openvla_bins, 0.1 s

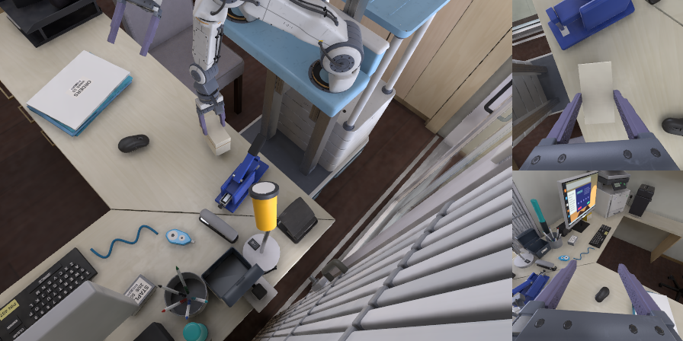R -323 -318 854, -37 91 16, -92 -39 8, 80. L -146 -150 1176, 2 58 81, -83 46 -31, 59. Camera 1855, 5 -45 -89

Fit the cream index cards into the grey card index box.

128 128 128 128 128 128 255 126 137 116 126 132 141 157
